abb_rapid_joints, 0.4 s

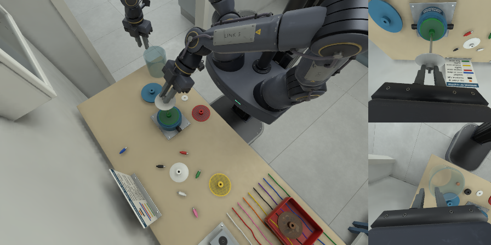R joints 32 10 10 103 -23 61 -41, 379 -403 152, 0 0 -100, -48 88 0, 26. L joints -34 36 18 102 -72 50 87, 481 -76 208, 64 -6 -77, 10 99 0, 21. Torso joints 516. Base. Camera 619 238 746, -22 -33 -92, -79 62 -3
T_ROB_R: MoveAbsJ [32.1,10.3,10.0,103.2,-23.4,60.8,-40.6], vmax, fine, tool0;
T_ROB_R: g_MoveTo 26.2;
T_ROB_L: MoveAbsJ [-34.0,35.6,17.6,101.8,-72.4,50.4,86.6], vmax, fine, tool0;
T_ROB_L: g_MoveTo 20.6;
Set_torso [515.6];
Set_base [0.0,0.0,0.0];

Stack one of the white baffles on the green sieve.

T_ROB_R: MoveAbsJ [32.1,10.2,10.0,103.2,-23.4,60.9,-40.6], vmax, fine, tool0;
T_ROB_L: MoveAbsJ [-34.1,42.1,14.0,106.3,-83.9,45.3,100.0], vmax, fine, tool0;
T_ROB_L: g_MoveTo 0.0;
